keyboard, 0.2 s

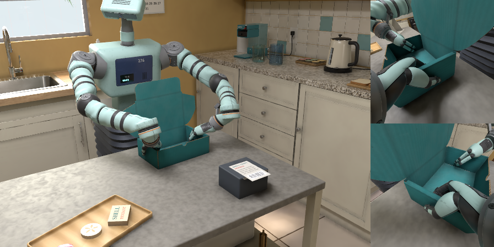R -168 577 1244, -53 79 30, 71 23 66, 5, tips 15 30 101, 19 47 103, 4 48 103. L 29 578 1377, -26 83 50, 89 0 45, 3, tips 20 -38 104, 16 -53 105, 5 -53 103. Base. Camera 605, -1 34 94, 100 3 0

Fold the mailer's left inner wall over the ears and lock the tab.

R> a1 r1 s1 i2 e3 l4 x5 thumb 1 3 -2 middle 0 0 1 L> x3
